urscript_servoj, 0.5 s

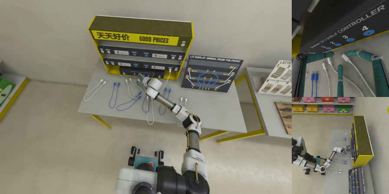R joints 68 15 -70 85 42 -50 -157, 794 162 38, 54 56 -63, -44 -45 -78, 41, tips 0 -27 199, 24 13 199, -23 14 199. Torso joints 256. Base. Camera 149 5 959, 45 6 -89, 14 -99 0
servoj([1.1880, 0.2595, -1.2262, 1.4906, 0.7399, -0.8691, -2.7333])
rq_move(195)
set_thumb([0.000, -0.027, 0.199])
set_index([0.024, 0.013, 0.199])
set_middle([-0.023, 0.014, 0.199])
set_torso([0.256])
set_base([0.000, 0.000, 0.0000])

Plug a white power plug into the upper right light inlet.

servoj([1.1815, 0.2565, -1.2295, 1.4741, 0.7404, -0.8535, -2.7416])
rq_move(204)
set_thumb([0.000, -0.023, 0.199])
set_index([0.020, 0.011, 0.199])
set_middle([-0.020, 0.012, 0.199])
set_base([0.000, 0.000, -0.0001])
